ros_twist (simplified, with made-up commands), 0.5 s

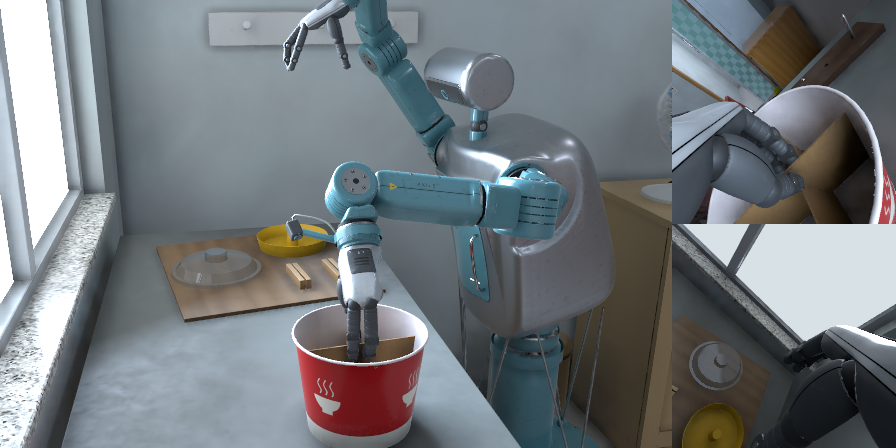R 507 -45 429, 0 0 -100, 100 0 0, 96, tips 15 -12 123, 21 106 124, 4 106 125. L 571 619 113, -2 4 -100, -2 -100 -4, 1, tips 16 -38 124, 24 -54 125, 5 -53 125. Base. Camera 774 1476 574, -19 -93 -31, -98 20 0

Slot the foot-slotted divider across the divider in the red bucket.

right_twist: {linear: {x: 0.000, y: 0.000, z: 0.000}, angular: {x: 0.00, y: 0.00, z: 0.00}}
right_gripper: {position: 0.096}
right_thumb: {thumb_x: 0.000, thumb_y: 0.000, thumb_z: 0.000}
right_index: {index_x: 0.000, index_y: 0.000, index_z: 0.000}
right_middle: {middle_x: 0.000, middle_y: 0.000, middle_z: 0.000}
left_twist: {linear: {x: 0.000, y: 0.000, z: 0.000}, angular: {x: 0.00, y: 0.00, z: 0.00}}
left_gripper: {position: 0.013}
left_thumb: {thumb_x: -0.002, thumb_y: 0.010, thumb_z: 0.000}
left_index: {index_x: 0.000, index_y: -0.010, index_z: 0.000}
left_middle: {middle_x: 0.001, middle_y: -0.017, middle_z: 0.001}
cmd_vel: {linear: {x: 0.000, y: 0.000}, angular: {z: 0.000}}
